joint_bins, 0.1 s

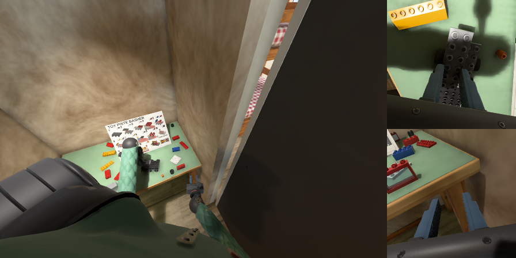R joints 2 12 -64 93 -59 -35 78, 504 210 -7, 82 47 -33, 48 -88 -5, 35. L joints -11 5 38 115 11 -109 83, 404 584 88, 0 1 -100, 90 44 1, 25. Torso joints 901. Base. Head 25 45. Camera 129 38 912, 64 30 -71, 42 -91 0

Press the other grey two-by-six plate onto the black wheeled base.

128 128 128 128 128 128 128 80 128 127 127 127 126 130 129 3 128 128 128 128 128 128
